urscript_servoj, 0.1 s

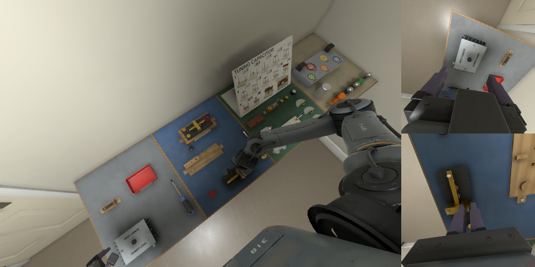R joints 24 57 -82 106 -43 -42 -154, 223 -280 59, 0 0 -100, 100 1 0, 15. L joints -33 -3 8 134 55 -100 35, 221 325 219, 11 -9 -99, 99 14 10, 94. Torso joints 651. Base. Head -36 69. Camera 205 -33 956, 29 -22 -93, -59 -81 0
servoj([0.4149, 1.0009, -1.4331, 1.8434, -0.7508, -0.7298, -2.6836]) # right
rq_move(215) # right
servoj([-0.5720, -0.0512, 0.1408, 2.3403, 0.9677, -1.7385, 0.6037]) # left
rq_move(0) # left
set_torso([0.651])
set_base([0.000, 0.000, 0.0000])
set_head([-0.6347, 1.1985])

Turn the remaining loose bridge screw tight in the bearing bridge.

servoj([0.4148, 1.0007, -1.4330, 1.8435, -0.7508, -0.7299, -2.6823]) # right
rq_move(255) # right
set_base([0.000, 0.000, 0.0002])
set_head([-0.6328, 1.1984])
